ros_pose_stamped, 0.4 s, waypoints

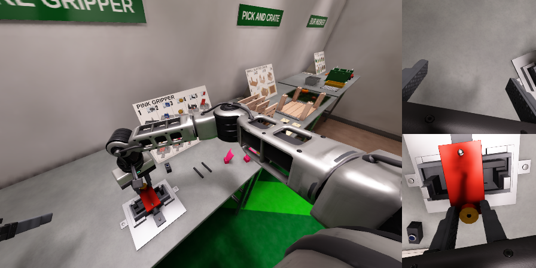R 445 36 83, 0 0 -100, -34 94 0, 31. L 410 296 176, 55 -20 -81, -34 -94 0, 110. Base. Camera 118 -37 525, 71 -34 -61, -43 -90 0
right_pose: {position: {x: 0.4446, y: 0.0362, z: 0.0826}, orientation: {x: 0.172, y: -0.985, z: -0.001, w: 0.001}}
right_gripper: {position: 0.0313}
left_pose: {position: {x: 0.4096, y: 0.2962, z: 0.1756}, orientation: {x: 0.937, y: -0.166, z: 0.304, w: 0.053}}
left_gripper: {position: 0.1100}
base: {forward: 0.0000, left: 0.0000, turn_left: 0.000}

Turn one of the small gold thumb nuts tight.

right_pose: {position: {x: 0.4447, y: 0.0363, z: 0.0824}, orientation: {x: 0.223, y: -0.975, z: -0.001, w: 0.001}}
left_pose: {position: {x: 0.4095, y: 0.2962, z: 0.1755}, orientation: {x: 0.937, y: -0.166, z: 0.304, w: 0.053}}
